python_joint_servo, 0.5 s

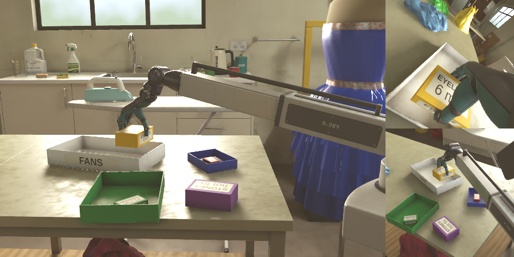R joints -18 100 322 7 -64 -10, 888 316 123, -2 0 -100, 88 47 -1, 86, tips 15 -7 122, 21 95 121, 4 93 123, -13 93 120, -28 97 101. Torso joints 488. Camera -355 1129 474, 73 -65 -23, -67 -75 -1
arm.servo_j([-0.321, 1.743, 0.322, 0.118, -1.120, -0.181])
arm.gripper.move(0.086)
arm.move_thumb(0.015, -0.007, 0.122)
arm.move_index(0.021, 0.095, 0.121)
arm.move_middle(0.004, 0.093, 0.123)
arm.move_ring(-0.013, 0.093, 0.120)
arm.move_little(-0.028, 0.097, 0.101)
torso.move(0.488)

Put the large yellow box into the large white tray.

arm.servo_j([-0.317, 1.727, 0.328, 0.119, -1.097, -0.188])
arm.gripper.move(0.070)
arm.move_thumb(0.016, 0.023, 0.123)
arm.move_index(0.020, 0.077, 0.124)
arm.move_middle(0.004, 0.090, 0.123)
arm.move_ring(-0.012, 0.092, 0.120)
